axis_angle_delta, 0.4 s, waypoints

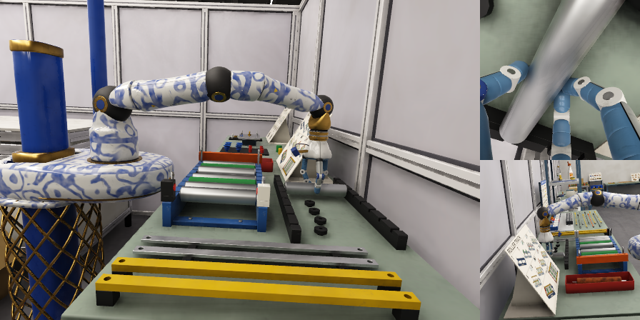R 697 48 37, 1 1 -100, -1 100 1, 26, tips 0 -44 148, 7 7 147, -7 7 147. Base. Camera 487 -871 286, -4 98 -19, 100 5 4

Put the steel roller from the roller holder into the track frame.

position: 0.0 0.2 -0.1; rotation: 0.19 0.55 -0.81 0.3; gripper: 1.1; thumb: 0.0 1.7 -0.3; index: -0.8 -1.5 -0.7; middle: 0.8 -1.5 -0.8
base: 0.0 0.0 0.0
